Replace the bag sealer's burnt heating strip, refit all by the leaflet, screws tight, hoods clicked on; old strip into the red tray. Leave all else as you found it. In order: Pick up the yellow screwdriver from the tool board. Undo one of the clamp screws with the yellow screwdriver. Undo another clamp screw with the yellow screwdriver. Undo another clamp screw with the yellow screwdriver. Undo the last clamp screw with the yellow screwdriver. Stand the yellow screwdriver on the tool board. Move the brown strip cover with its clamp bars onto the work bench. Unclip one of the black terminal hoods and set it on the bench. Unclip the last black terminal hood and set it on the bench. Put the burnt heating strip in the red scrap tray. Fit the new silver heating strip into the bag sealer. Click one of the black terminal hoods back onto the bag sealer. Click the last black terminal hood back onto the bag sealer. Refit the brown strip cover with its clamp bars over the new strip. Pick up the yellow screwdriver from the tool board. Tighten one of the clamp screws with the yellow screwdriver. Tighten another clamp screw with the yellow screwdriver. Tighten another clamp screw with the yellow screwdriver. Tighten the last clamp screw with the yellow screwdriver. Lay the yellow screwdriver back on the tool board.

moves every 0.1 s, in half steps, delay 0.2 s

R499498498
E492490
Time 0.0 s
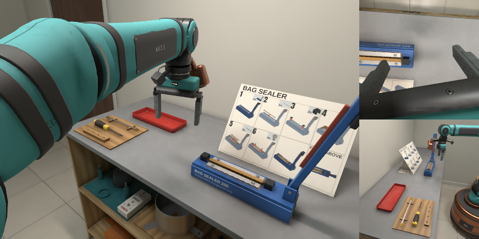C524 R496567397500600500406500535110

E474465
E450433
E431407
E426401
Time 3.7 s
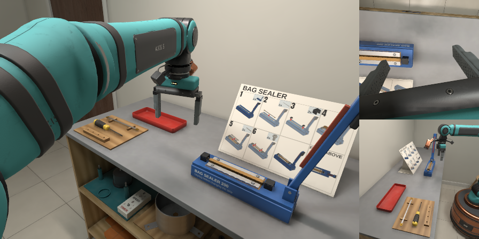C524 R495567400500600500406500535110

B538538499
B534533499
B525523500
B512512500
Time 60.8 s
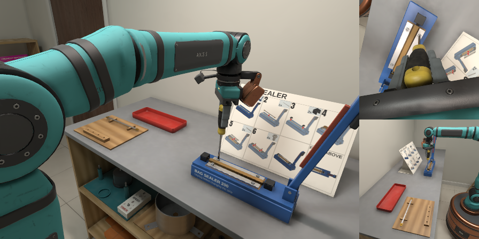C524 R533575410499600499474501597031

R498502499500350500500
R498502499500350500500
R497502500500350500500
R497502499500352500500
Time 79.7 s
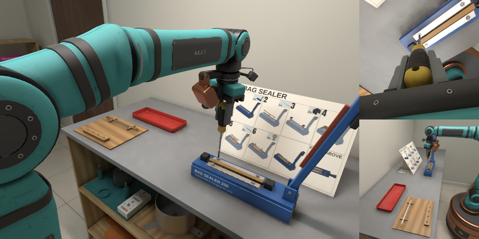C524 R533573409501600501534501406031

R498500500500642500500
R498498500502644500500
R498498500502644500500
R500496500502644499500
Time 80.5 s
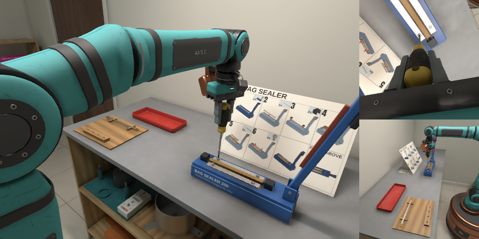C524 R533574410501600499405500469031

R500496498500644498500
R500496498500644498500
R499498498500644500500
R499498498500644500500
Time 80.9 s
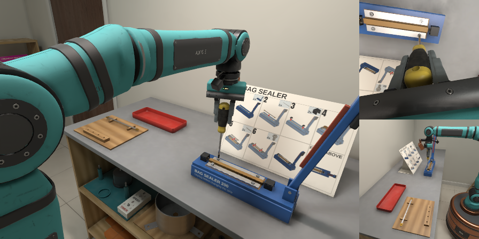C524 R533573410500600499412501547031

R497498497500644500500
R497496498500642500500
R496496498500642500500
R499496498500644500500
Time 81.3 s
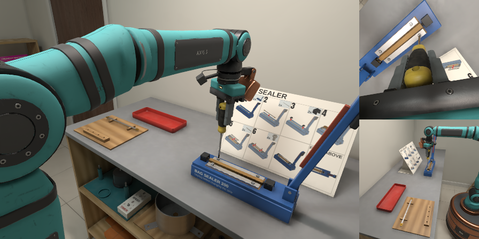C524 R533573410499600499473501596031

R498498498500644500500
R498498498500644500500
R497498497500644500500
R498500497500616500500
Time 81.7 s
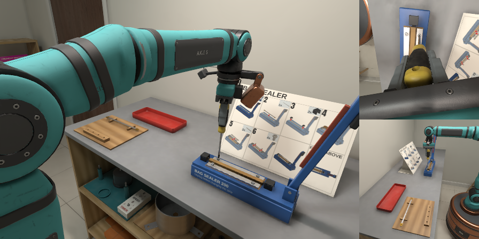C524 R533574409499600500551501586031

R499504499500572500500
R498506499500504500500
R498504499500440500500
R498500499500392500500
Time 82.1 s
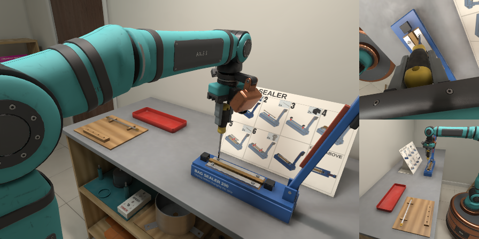C524 R533574409499600501585501553031

R498500499500368500500
R500500500500358500500
R497500499500354500500
R497500499500354500500
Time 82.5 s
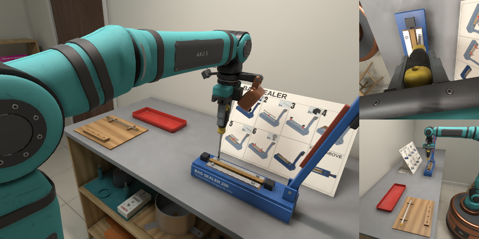C524 R533574409499600500546501589031

R498500500500354500500
R498500500500354500500
R498500500500354500500
R498500499500354500500
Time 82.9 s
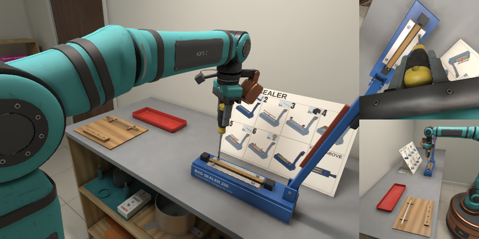C524 R533574410499600499458501591031

R498500499500354500500
R497500500500354500500
R497500499500354500500
R497500499500354500500
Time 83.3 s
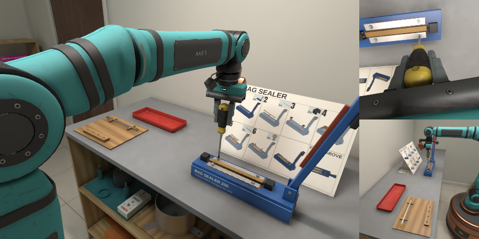C524 R533574410500600498405501532031

R498500498500354500500
R498500498500354500500
R496500499500354500500
R496500498500354500500
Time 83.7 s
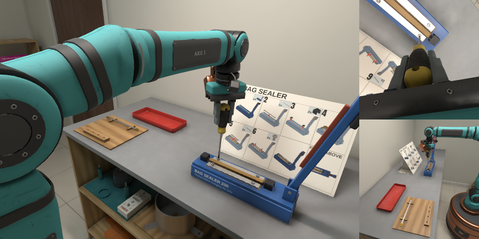C524 R533574410501600499411501454031

R497500497500354500500
R499500498500354500500
R499500498498354501500
R498500499498354501500
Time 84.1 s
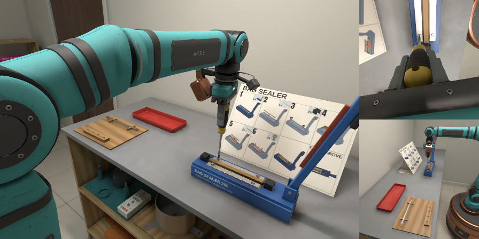C524 R533574409502600501472501404031

R498500498500354500500
R498500498500376500500
R497500497500418500500
hold
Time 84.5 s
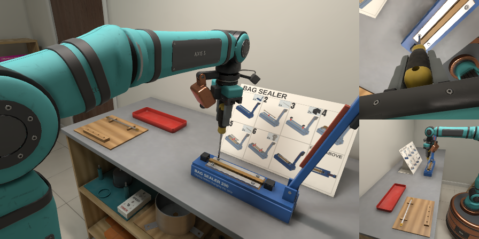C524 R533574409501600501549501413031

hold
hold
R498500499
hold
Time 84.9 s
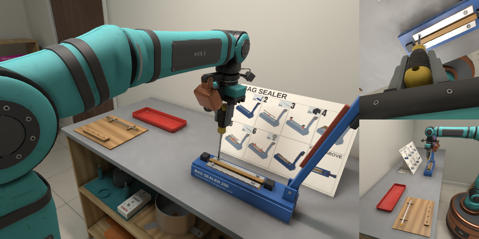C524 R533574409501600501563501422031

R498494499
R498488499500504500500
R498486499500540500500
R497488500500584500500
R497494500500620500500
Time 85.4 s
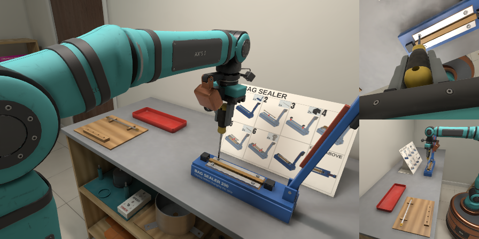C524 R533574409500600501563501422031

R497500501500636500500
R498500499502642501500
R498500498502642500500
R498498498502644500500
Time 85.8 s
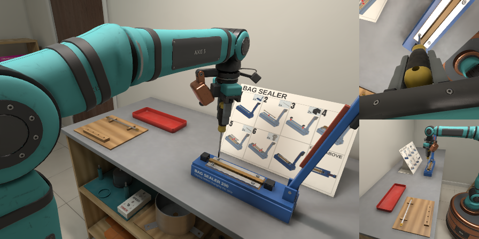C524 R533573410501600500503500400031

R498498499500644500500
R497496499500644500500
R499496498500644500500
R498496499501644498500
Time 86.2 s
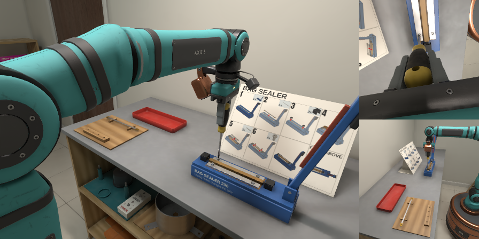C524 R533573410501600500430500428031

R500498500501644498500
R500498500501644498500
R500498498500642500500
R500496498500642500500
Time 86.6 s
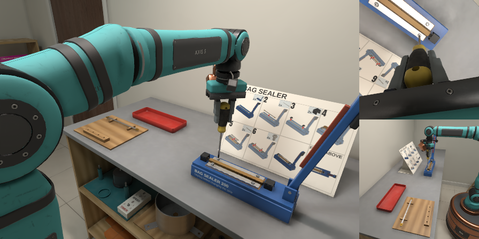C524 R533573410501600499400501501031

R499496496500644500500
R498496497500644500500
R497498497500644500500
R497498498500644500500
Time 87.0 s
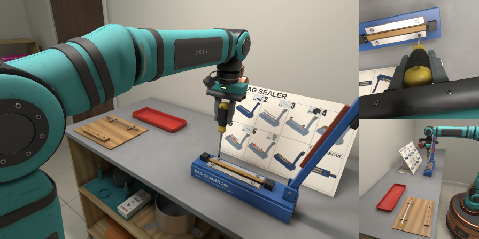C524 R533573410500600499431501573031

R498498499500644500500
R499498498500644500500
R498496498500644500500
R497496496500644500500
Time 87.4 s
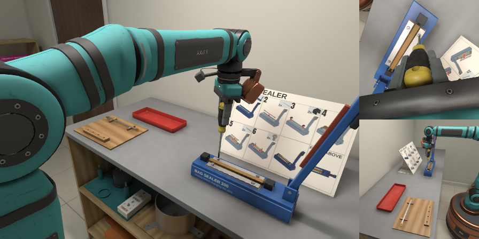C524 R533573410499600500505501600031

R497496497500642500500
R496500498500612500500
R499506499
R498506499500498500500
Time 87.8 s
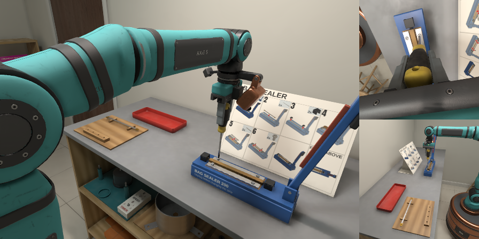C524 R533573409499600500568501573031

R500504500500432500500
R498500499500386500500
R498500499500364500500
R497500500500356500500
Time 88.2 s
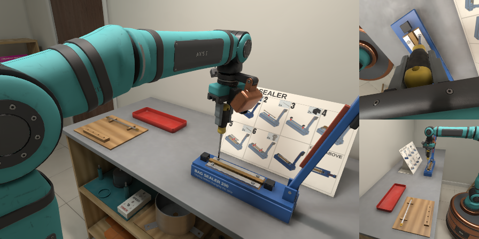C524 R533574409499600500573501568031

R497500499500354500500
R498500501500352500500
R498500500500352500500
R498500500500352500500
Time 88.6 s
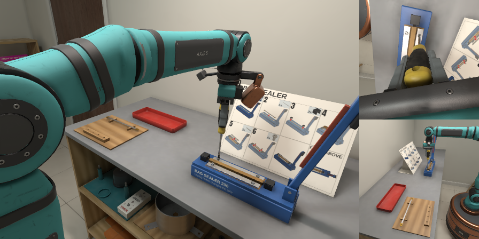C524 R533574409499600499503501600031

R498500499500352500500
R498500499500352500500
R498500499500352500500
R497500500500352500500
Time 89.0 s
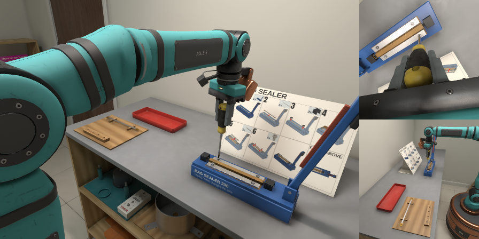C524 R533574410500600498429501570031

R497500499500354500500
R496500499500354500500
R496500498500352502500
R496500497500352502500
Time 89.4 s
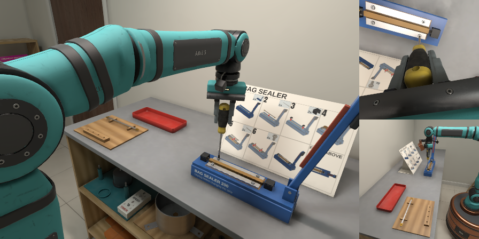C524 R533574410501600499400501496031

R496500499499352502500
R497500498500352500500
R497500497500352500500
R498500497500352500500
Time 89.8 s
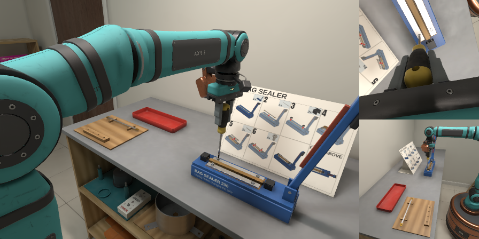C524 R533574410501600500434501425031

R499500498500354500500
R498500498500386500500
R498500498500430500500
hold
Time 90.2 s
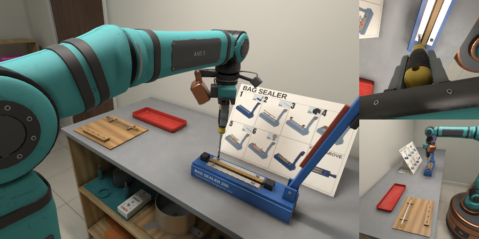C524 R533574409501600501501501400031

hold
hold
hold
R498492499
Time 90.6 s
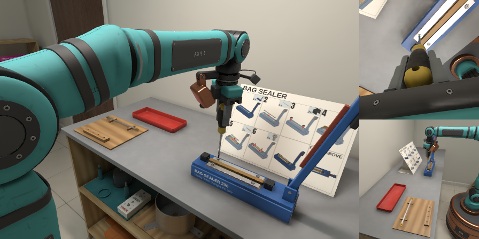C524 R533574409501600501531501405031

R498486499500504500500
R501476498500512500500
R504474495500526500500
R510478488500552500500
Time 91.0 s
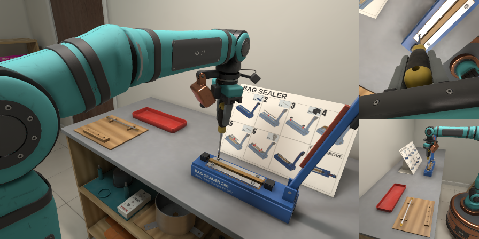C524 R533573409501600501529501404031

R517486484499578502500
R525492478502608502500
R530494474502630502500
R534496471500642502500
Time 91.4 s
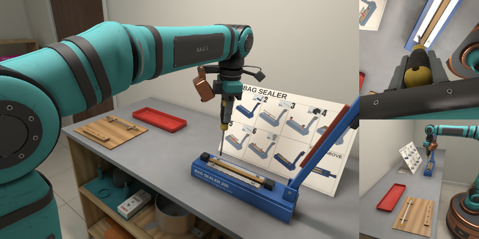C524 R535570408500600501492501400031

R533496470501648502500
R534496469501650502500
R533496471500650500500
R532494470500650500500
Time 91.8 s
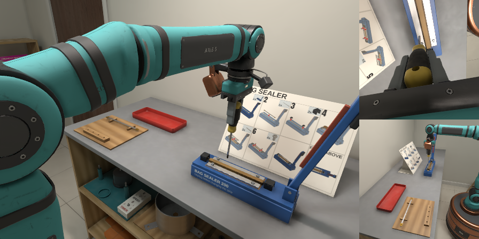C524 R541570403500600501422500437031

R532496472499650502500
R532496471499650502500
R531496472500650502500
R532496471498652500500
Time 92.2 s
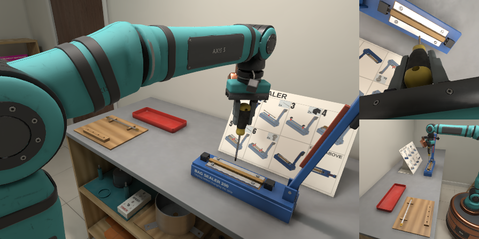C524 R546570399500600501400499506031

R531496471498652501500
R532496472498652501500
R532496473499650501500
R533494473497650501500
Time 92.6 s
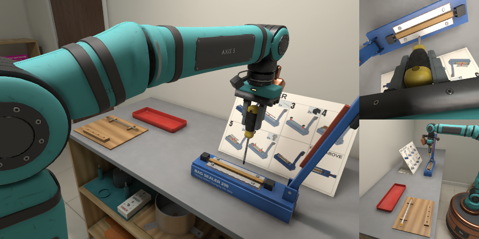C524 R552570394499600501447499585031

R530494475497648501500
R530494476498638500500
R524496478498620500500
R519496485498592501500
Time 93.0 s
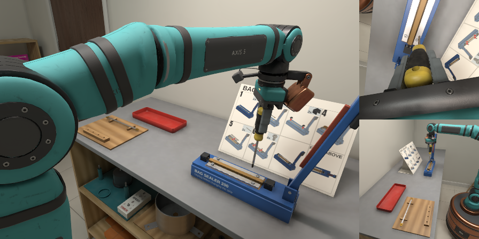C524 R558569390499600501527500596031

R512496488498564501500
R506496494498536501500
hold
hold
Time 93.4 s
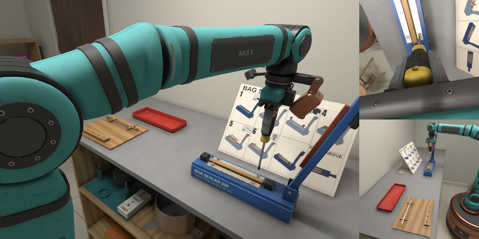C524 R561569388499600500563501578031

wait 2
R496502498
R496508498500502500500
R497516500
R499522499
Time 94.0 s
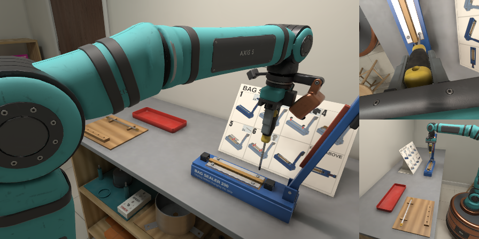C524 R561569388498600500566501575031

R499524499
R499522499
R496516498
R497510500
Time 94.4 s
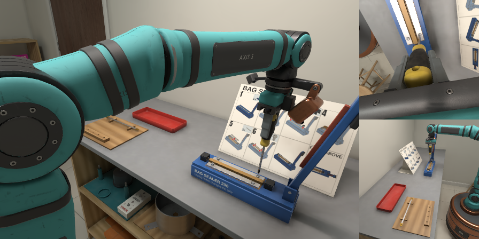C524 R561573388498600500567501574031

hold
R499502499500492500500
R499502499500454500500
R497502500500410500500
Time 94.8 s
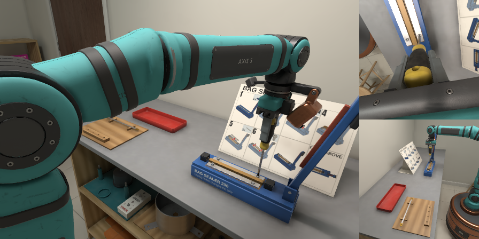C524 R561575388499600500567501574031

R497502500500376500500
R497502499500360500500
R497502499500354500500
R498502498500352500500
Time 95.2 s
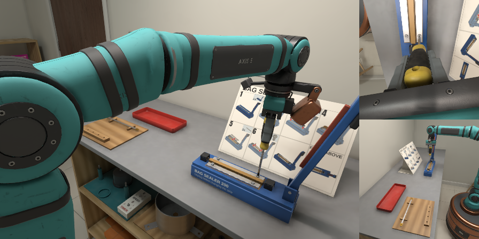C524 R561575388499600499526501597031

R498502500500352500500
R498502499500352500500
R498502499500352500500
R496502499500352500500
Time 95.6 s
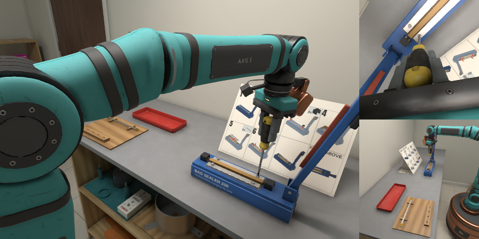C524 R561575388499600499447501585031

R497502500500354500500
R497502499500354500500
R498502499500352500500
R498502498500352500500
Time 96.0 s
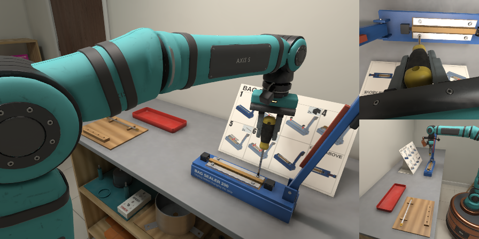C524 R561575388501600498402501519031

R496502498500352500500
R499502497500352500500
R497502498500352500500
R499502499500352500500
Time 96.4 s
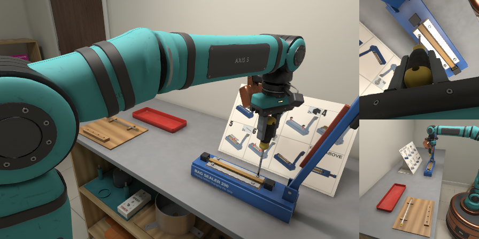C524 R561575388502600499420501440031

R499502498500354500500
R499502498500354500500
R498500498500360500500
R498494498500398500500
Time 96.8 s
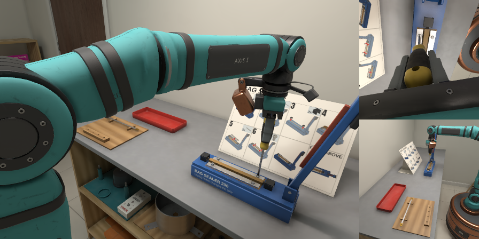C524 R561575388501600501489501401031

R496490499500450500500
R496488499500522500500
R496488498500582500500
R496492499501620498500
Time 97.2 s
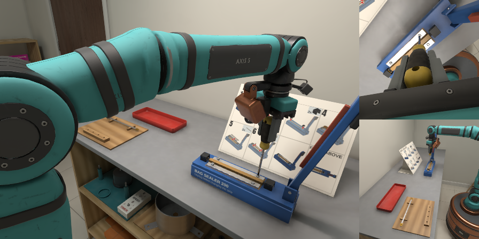C524 R561575388500600501539501408031

R498498500500636500500
R498500500500640500500
R498498498502642500500
R497498499502644499500
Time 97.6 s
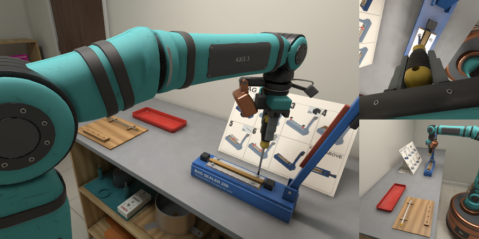C524 R561574388501600500477500403031

R497496499502644499500
R499496499500644500500
R498496499500644500500
R498498499500644500500
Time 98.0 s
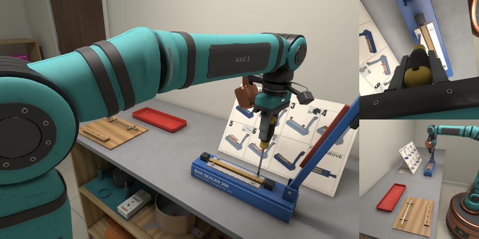C524 R561574388501600500414501449031

R498498500500644498500
R498498500500644498500
R498496498500644500500
R499496498500644500500
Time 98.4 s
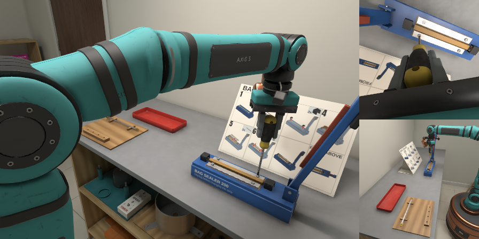C524 R561574388500600499404500527031

R499496498500644500500
R499498499500642500500
R497498498500642500500
R497498497500644500500
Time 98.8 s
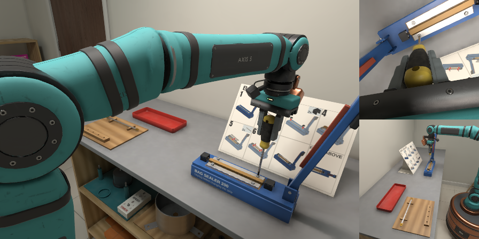C524 R561574388499600499453500588031

R496496497500644500500
R496496498500644500500
R496496499500644500500
R497496499498644501500
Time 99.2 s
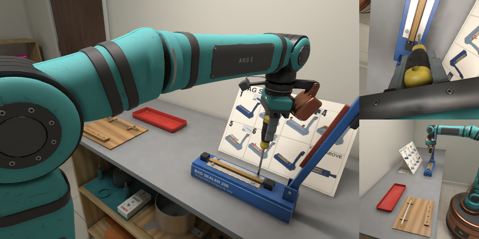C524 R561574388499600500531500595031

R497496500498642501500
R499500499500608500500
R497506498500560500500
R496506498500490500500
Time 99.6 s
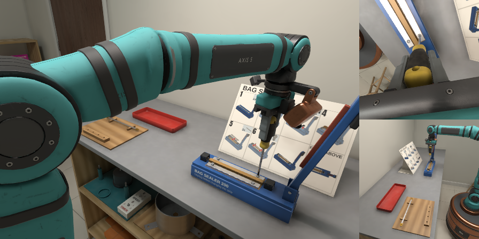C524 R561574388499600501590501544031

R498504499500428500500
R498502499500384500500
R498502499500364500500
R498502499500356500500
